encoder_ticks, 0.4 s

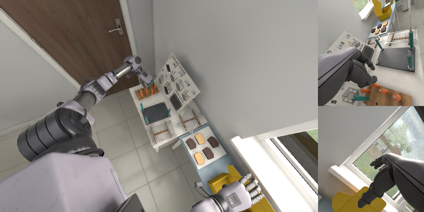R joints -25 3 140 158 40 -165, 426 -211 1128, 62 -24 -74, 75 -7 65, 96, tips 15 -12 123, 26 105 124, 5 106 125, -16 106 122, -40 102 103. L joints 9 50 70 87 -78 -80, 414 536 964, -1 -3 -100, -52 86 -1, 7, tips 15 -31 124, 22 -63 126, 5 -43 74, -11 -40 66, -27 -38 59. Torso joints 630. Base. Head 55 65. Camera 195 50 1722, 24 35 -90, 82 -57 0
1763,2080,3641,3844,2501,170,96,15,-12,123,26,105,124,5,106,125,-16,106,122,-40,102,103,2147,2618,2840,3038,1160,1143,7,15,-31,124,22,-63,126,5,-43,74,-11,-40,66,-27,-38,59,630,0,0,2048,2678,2783

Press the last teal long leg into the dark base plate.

1763,2080,3641,3843,2501,170,96,15,-12,123,26,105,124,5,106,125,-16,106,122,-40,102,103,2173,2603,2802,2988,1270,1283,8,15,-31,124,22,-63,126,5,-44,73,-12,-40,65,-27,-38,60,630,0,0,2048,2676,2783
